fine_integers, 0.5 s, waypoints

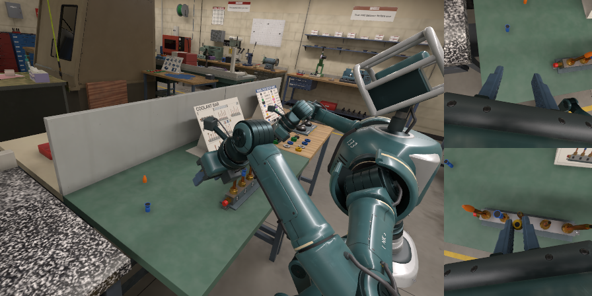R 427 -9 211, 54 21 -81, 35 -94 0, 16. L 399 408 266, 59 -21 -78, -34 -94 -1, 50. Base. Camera 116 833 586, 46 -78 -42, -83 -54 10
42690,-874,21133,-28455,-5171,-9087,1575,39933,40821,26621,28269,-5014,9861,4976,0,0,0

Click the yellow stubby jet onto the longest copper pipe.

42927,-1324,21085,-28546,-5177,-9185,47,39939,40847,26603,28274,-5010,9854,4976,1,12,0
